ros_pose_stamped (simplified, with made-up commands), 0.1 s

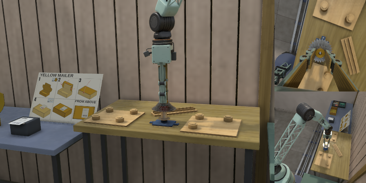R 651 -434 131, 0 0 -100, 18 -98 0, 38. Base. Camera 228 912 463, 37 -90 -21, -93 -37 -4
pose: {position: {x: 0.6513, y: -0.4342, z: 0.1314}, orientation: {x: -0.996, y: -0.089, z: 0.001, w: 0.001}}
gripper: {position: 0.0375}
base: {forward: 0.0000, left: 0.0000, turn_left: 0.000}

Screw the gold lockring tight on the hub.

pose: {position: {x: 0.6513, y: -0.4342, z: 0.1325}, orientation: {x: -0.996, y: 0.090, z: 0.001, w: 0.001}}
gripper: {position: 0.0277}
base: {forward: 0.0001, left: -0.0001, turn_left: 0.000}
